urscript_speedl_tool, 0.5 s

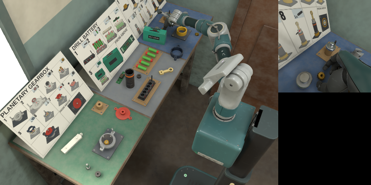R 141 1244 1415, -34 94 9, 25 0 97, 19, tips 16 23 124, 15 70 126, 6 44 74, -10 40 66, -21 39 60. Base. Camera 1265, -1 81 59, 100 2 0

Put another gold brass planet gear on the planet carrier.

speedl(in_tool([-0.001, 0.000, 0.010, 0.00, 0.00, 0.00]), a=5)
rq_move(233)
set_thumb([-0.002, 0.011, 0.000])
set_index([0.000, -0.016, 0.000])
set_middle([0.000, 0.000, 0.000])
set_ring([0.000, 0.000, 0.000])
set_little([0.000, 0.000, 0.000])
set_base([0.000, 0.000, 0.000])
